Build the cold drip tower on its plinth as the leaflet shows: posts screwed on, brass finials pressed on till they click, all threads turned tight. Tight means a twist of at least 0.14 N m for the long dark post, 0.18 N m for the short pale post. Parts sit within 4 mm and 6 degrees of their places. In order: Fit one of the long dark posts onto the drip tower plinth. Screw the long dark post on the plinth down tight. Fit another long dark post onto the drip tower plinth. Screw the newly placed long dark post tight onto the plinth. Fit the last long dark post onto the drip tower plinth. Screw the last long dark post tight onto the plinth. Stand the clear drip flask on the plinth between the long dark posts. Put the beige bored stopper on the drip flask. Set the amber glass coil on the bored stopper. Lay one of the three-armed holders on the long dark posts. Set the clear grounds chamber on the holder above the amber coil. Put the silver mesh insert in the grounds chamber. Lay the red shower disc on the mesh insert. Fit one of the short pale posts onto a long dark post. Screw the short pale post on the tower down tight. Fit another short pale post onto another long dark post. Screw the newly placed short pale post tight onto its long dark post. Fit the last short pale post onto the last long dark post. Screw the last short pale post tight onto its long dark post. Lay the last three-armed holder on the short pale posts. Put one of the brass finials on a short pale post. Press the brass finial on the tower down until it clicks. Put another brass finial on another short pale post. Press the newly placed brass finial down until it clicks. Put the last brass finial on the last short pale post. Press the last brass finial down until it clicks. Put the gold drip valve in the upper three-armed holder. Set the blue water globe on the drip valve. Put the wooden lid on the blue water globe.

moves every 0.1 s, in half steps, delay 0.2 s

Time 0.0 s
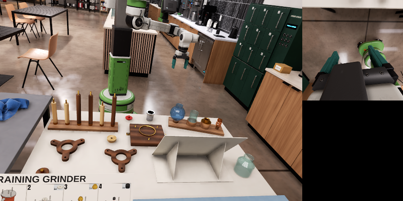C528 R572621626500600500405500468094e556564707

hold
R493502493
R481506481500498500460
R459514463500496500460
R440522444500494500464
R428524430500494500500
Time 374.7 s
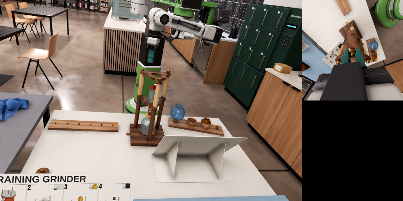C528 R508584521500600500526500596020e588539537

R487522508500506500500
R498512502
R500504502
hold
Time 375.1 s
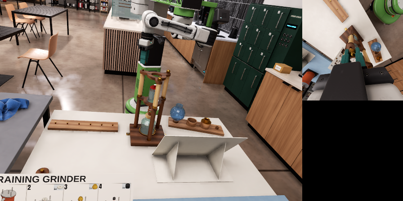C528 R501589526500600500538500592020e582543535

hold
hold
R501506492
R503516484
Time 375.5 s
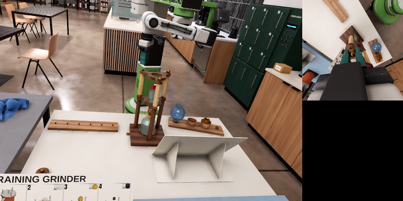C528 R501590526499600500539500592020e582544535

R502522486
R501522492e502504500
R500522498
R502522500498500498500
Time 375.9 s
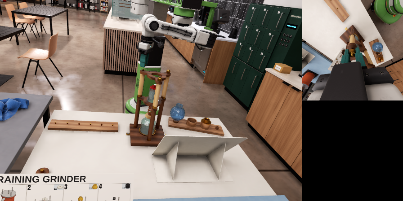C528 R501594523499600500539500592020e583546535

R500520500
R500516500
R500508500
hold
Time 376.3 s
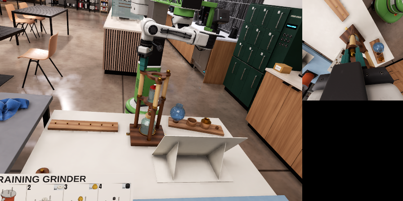C528 R502598523501600500538500592020e583547535

hold
R500502500500500500510
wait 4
R500500502
R500490502
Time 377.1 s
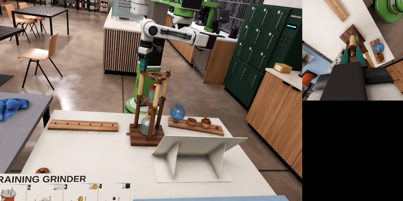C528 R502599523500600500538500592027e583548535

R500476500
R502470500
R502472500
R502480500
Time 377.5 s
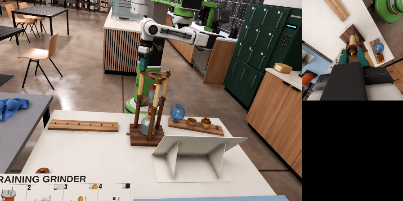C528 R502597523500600500539500592030e583547535

R500490500
hold
hold
R500500500500500500470
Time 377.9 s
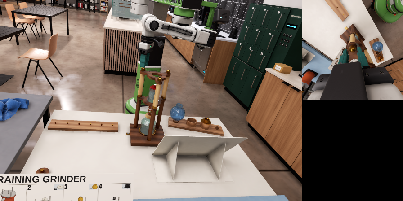C528 R502593523500600500539500592030e583545535

hold
hold
hold
hold
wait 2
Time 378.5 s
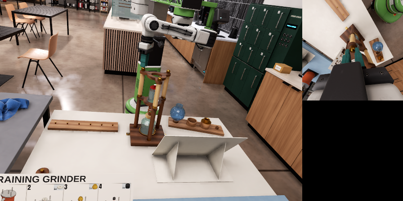C528 R502593523500600500539500592012e583545535

hold
R500502500
R500508500
R500514500
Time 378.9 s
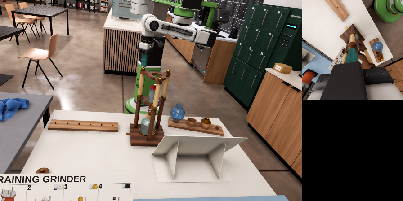C528 R502593523500600500539500592000e583545535

R500518502
R500520502
R500526500
R500528500
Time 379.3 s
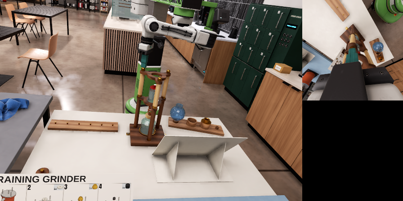C528 R502594523500600499538501592000e583546535

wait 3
R500516500
R500506500e502500500
R500498500e502494500
R500490502500500500532e498492500
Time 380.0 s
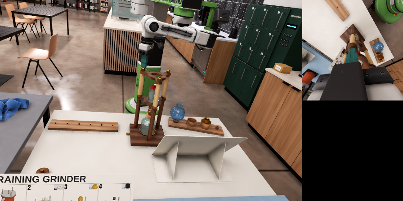C528 R502594523500600499538501592000e583546535

R500490502e500494500
Re502494502
R500498500
hold
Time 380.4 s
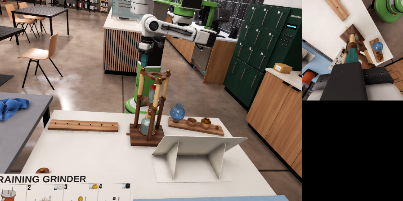C528 R502593523501600500538500592000e583545535

hold
hold
hold
R500502500
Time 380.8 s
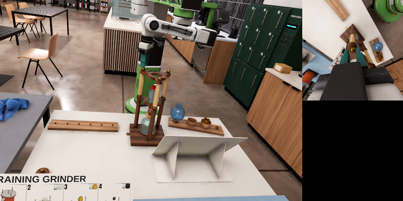C528 R502593523500600499539500592027e583544535

R500512500
R500524500
R500526500
R500522500
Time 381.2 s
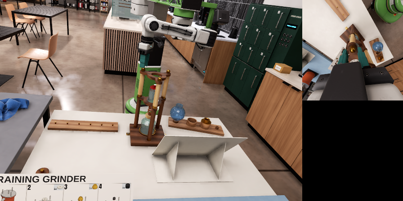C528 R502594523500600499538500592032e583545535

hold
R500504500
hold
R500500502500500500468
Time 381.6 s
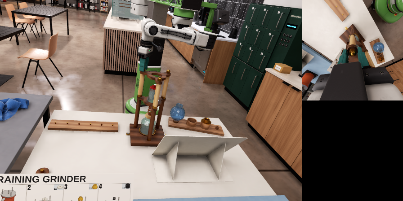C528 R502599523500600500538500592032e583548535

hold
hold
hold
hold
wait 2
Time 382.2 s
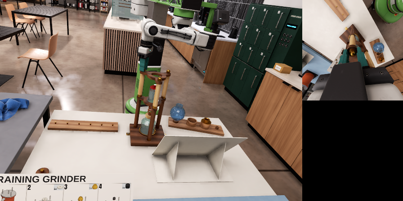C528 R502599523500600500538500592024e583548535

hold
R500498500
R500494500
R500492500
hold
hold
hold
R500496500
R500498500500500500518
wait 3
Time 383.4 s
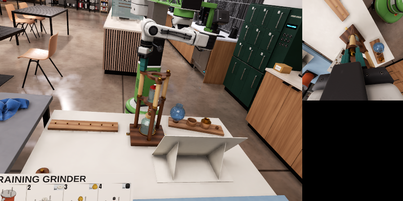C528 R502599523500600500538500592020e583548535

hold
hold
hold
hold
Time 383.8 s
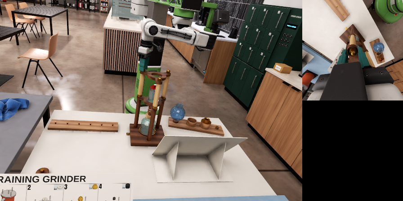C528 R502598523500600500538500592038e583548535

R500484502
R502466498
R520450489500494500500
R542444478500486500530
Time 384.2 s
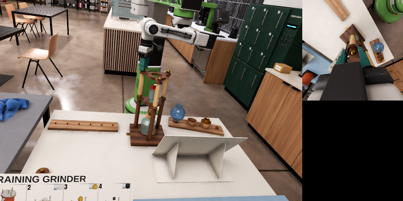C528 R502596523500600500538500592038e583547535

R566458466500478500500e555474521
R586480457500472500500
R598500455500468500500
R600514459500466500500
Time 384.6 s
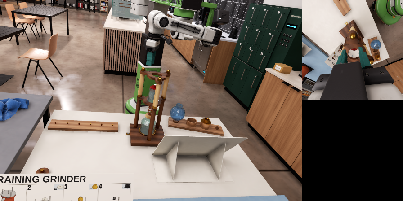C528 R513587517500600500527500596038e589542538

R601524466500464500500
R600532472500464500500e571514540
R601538478500464500500
R600540484500464498500
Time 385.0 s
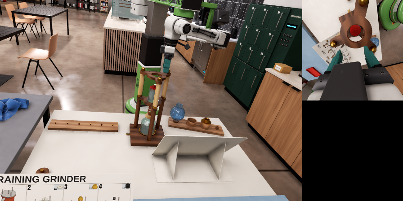C528 R534590509500600500501500600068e605544544

R599544492500464500500
R598548498500464500500e562526553
R596552505500464500500e558526554
R593554511500464498500e554526555
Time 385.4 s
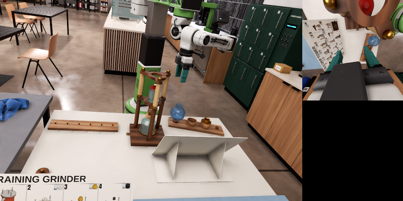C528 R555600506500600500475500597068e619550554

R590554519500464500500
R589556525500464500500
R586558532500464500500
R581562537500466498500e543530570
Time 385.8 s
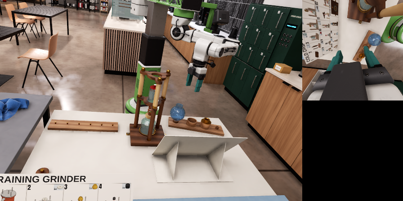C528 R576611508500600500449500586068e631556566

R578560543500466500500
R577560547500468500500
R573562552500468500500
R570562556500468498500e526532579
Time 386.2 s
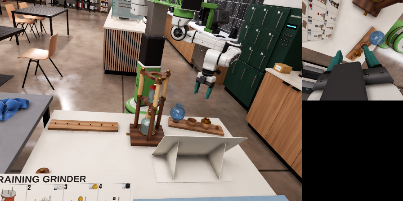C528 R593625517500600500429500570068e641563581

R565564559500470500500e521532582
R563564561500472500500e517532584
R559564562500472500500e511534581
R556566566500472500500e505534580
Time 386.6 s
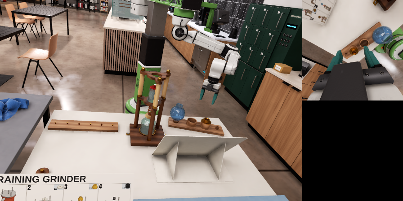C528 R608639529500600500415500552068e647571599

R554568566500474500500e501534581
R550570565500476500500e496534576
R543576562502478500500e491536567
R536578554500480500500e489536557
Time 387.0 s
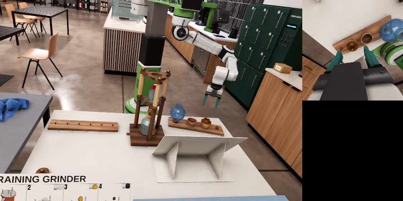C528 R620653542500600500406500534068e649579617

R523574536500488498500e486538536
R511564518500494498500e486536514
R503548505e490524500
R500530502500500500500
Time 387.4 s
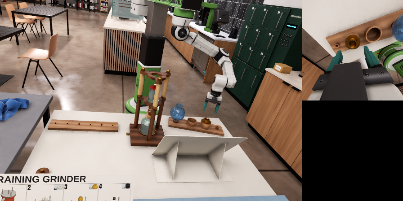C528 R627670552500600500403500523068e646587629

R500512500
R500504500
hold
hold
